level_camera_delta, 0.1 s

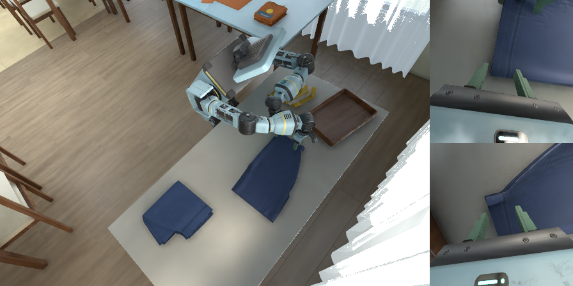R 337 1359 807, -8 99 -8, -68 -11 -72, 58. L 242 1359 906, 20 92 -32, -68 -10 -72, 56. Base. Camera 1404, -9 84 53, 99 11 0

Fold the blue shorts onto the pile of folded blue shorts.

R500500500 L496500496500500500500 B500504500
